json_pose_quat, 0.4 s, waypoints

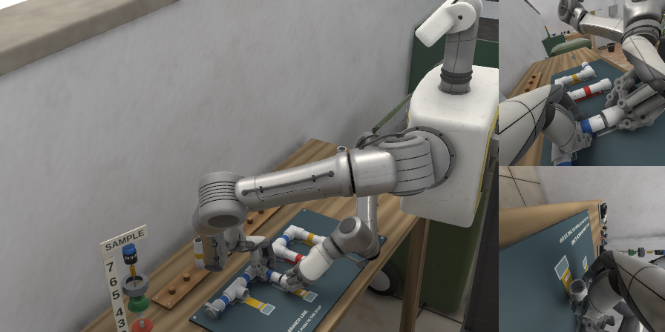R 402 101 30, 70 -10 -71, 14 99 0, 17, tips 15 27 134, 17 72 135, 7 49 67, -11 47 60. L 474 91 33, -34 4 -94, 10 99 0, 12, tips 15 -29 134, 17 -68 136, 7 -48 70, -11 -46 63. Base. Camera -135 1336 1245, 40 -75 -52, -89 -45 -4
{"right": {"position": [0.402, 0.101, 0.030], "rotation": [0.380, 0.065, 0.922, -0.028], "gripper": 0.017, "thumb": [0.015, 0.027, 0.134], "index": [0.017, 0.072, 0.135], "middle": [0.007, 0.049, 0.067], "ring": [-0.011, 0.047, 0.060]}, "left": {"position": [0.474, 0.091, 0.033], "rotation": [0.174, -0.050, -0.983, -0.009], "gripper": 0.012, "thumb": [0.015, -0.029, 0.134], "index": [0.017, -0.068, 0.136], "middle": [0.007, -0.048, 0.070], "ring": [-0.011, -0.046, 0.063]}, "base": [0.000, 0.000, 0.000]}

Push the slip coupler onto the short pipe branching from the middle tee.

{"right": {"position": [0.409, 0.102, 0.030], "rotation": [0.378, 0.068, 0.923, -0.028], "gripper": 0.001, "thumb": [0.016, 0.042, 0.130], "index": [0.018, 0.058, 0.132], "middle": [0.007, 0.049, 0.068], "ring": [-0.011, 0.046, 0.060]}, "left": {"rotation": [0.170, -0.049, -0.984, -0.010], "gripper": 0.000, "thumb": [0.015, -0.035, 0.133], "index": [0.017, -0.060, 0.134], "middle": [0.007, -0.048, 0.071], "ring": [-0.011, -0.045, 0.063]}}
